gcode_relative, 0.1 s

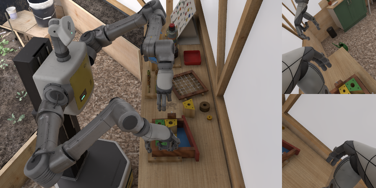R 612 -385 342, 0 1 -100, 94 34 0, 66, tips 12 10 134, 25 92 135, 7 92 135, -11 43 71. L 561 -113 308, 0 -2 -100, -19 98 -2, 70, tips 12 -8 134, 26 -94 136, 7 -95 135, -11 -43 71. Base. Camera 778 -1052 1268, -23 69 -69, 97 25 -7

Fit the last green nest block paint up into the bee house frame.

T1 G91 G1 X0.0 Y0.0 Z0.0 A0.0 B0.0 C0.0 S65.8
T2 G91 G1 X0.5 Y27.1 Z-0.1 A0.2 B-0.2 C4.7 S70.4
